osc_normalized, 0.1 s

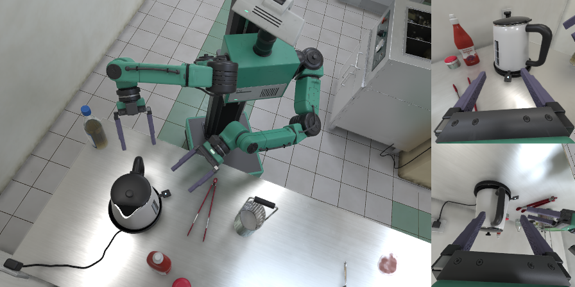R 317 -467 164, 73 5 -68, -7 100 0, 80. L 430 -342 99, 44 -84 -31, -89 -46 0, 80. Camera 781 -432 1042, -43 21 -88, 21 97 13

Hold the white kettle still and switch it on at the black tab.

done
